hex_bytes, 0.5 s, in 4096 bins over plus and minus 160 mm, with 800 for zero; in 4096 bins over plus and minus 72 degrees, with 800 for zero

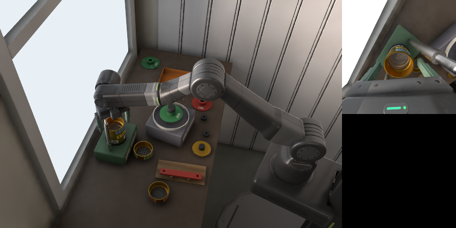R -190 1096 912, 0 100 0, 89 0 45, 102. Camera 1250, 2 75 66, 100 -3 0

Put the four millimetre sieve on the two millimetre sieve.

7C982F34D80080080011B
